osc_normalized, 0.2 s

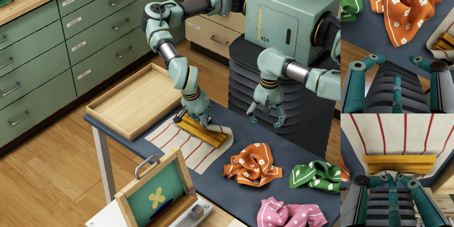R 450 -46 73, -33 0 -95, -47 -87 16, 9, tips 0 -18 140, 3 -7 146, -6 -10 146. L 344 141 106, -1 -1 -100, 86 -51 0, 60, tips 0 38 147, 33 -19 146, -33 -19 147. Base. Camera 1497 855 1324, -53 -53 -66, -68 73 -5

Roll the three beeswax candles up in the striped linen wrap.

[0.043, -0.003, -0.045, -0.001, 0.040, 0.000, 0.40, 0.000, 0.000, 0.000, 0.000, 0.000, 0.000, 0.000, 0.000, 0.000, 0.000, 0.000, 0.000, 0.000, 0.000, 0.000, 0.14, 0.000, 0.000, 0.000, 0.000, 0.000, 0.000, 0.000, 0.000, 0.000, 0.000, 0.000, 0.000]
